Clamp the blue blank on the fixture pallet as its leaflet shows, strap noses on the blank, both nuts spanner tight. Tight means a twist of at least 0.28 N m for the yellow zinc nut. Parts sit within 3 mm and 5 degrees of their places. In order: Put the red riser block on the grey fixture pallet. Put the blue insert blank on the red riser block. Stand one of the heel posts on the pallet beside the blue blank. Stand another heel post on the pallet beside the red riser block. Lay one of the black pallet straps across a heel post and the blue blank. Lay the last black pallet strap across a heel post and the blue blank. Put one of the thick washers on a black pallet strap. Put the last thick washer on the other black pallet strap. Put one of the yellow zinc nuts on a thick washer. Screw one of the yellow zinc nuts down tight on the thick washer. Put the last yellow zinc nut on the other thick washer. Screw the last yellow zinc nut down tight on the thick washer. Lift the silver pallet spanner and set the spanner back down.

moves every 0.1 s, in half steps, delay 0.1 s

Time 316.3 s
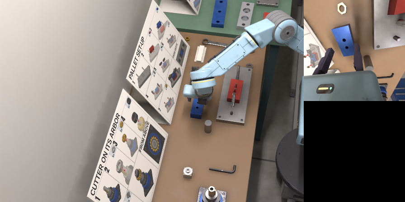C554 R530894525505598519598499478054e596820553

R498512499499500502500
R497528500499498502500
R497540500
R500546500499498502500
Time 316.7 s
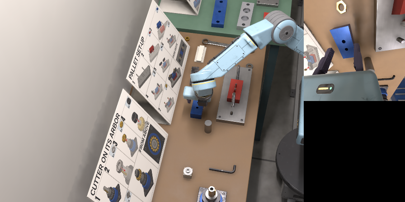C554 R529898525504598519598500479054e595821553

R499538502
R499526502500500500460
R496514502500500500460
R494504500500500500460
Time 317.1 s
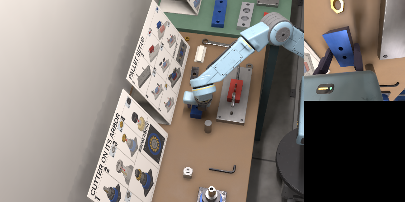C554 R529905525504598518598500479050e593824554

R496500502500500500460
R497500500500500500490
R500500500500500500490
R500500500500500500490
hold
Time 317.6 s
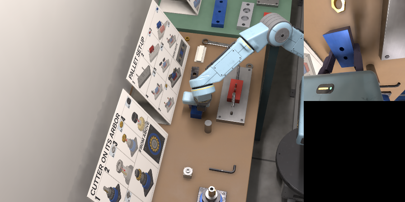C554 R529905525504598518598500479044e592824554

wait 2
R505488504
R512474510
R531452526
R552436538
